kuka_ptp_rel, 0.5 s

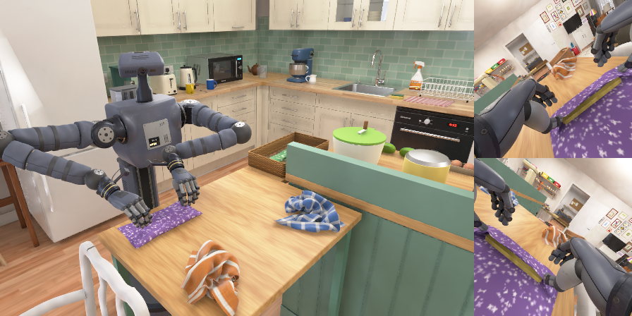R joints 10 101 -41 144 -10 -34 103, 424 -277 60, 41 17 -89, 88 17 44, 29, tips 15 25 124, 21 68 125, 4 69 125, -12 69 122, -28 71 109. L joints 84 5 -104 124 16 -98 109, 427 -107 59, 41 -18 -90, -88 20 -44, 28, tips 15 -25 124, 21 -68 125, 4 -69 125, -13 -69 122, -27 -71 109. Torso joints 639. Base. Camera 1286 -701 679, -64 66 -40, 72 69 -2

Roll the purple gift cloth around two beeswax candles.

R: PTP_REL {A1 -1.49, A2 -2.08, A3 3.53, A4 -1.15, A5 4.93, A6 0.74, A7 -4.42}
R: GRIP(28.6)
L: PTP_REL {A1 0.77, A2 0.04, A3 0.27, A4 -1.37, A5 0.99, A6 2.25, A7 0.09}
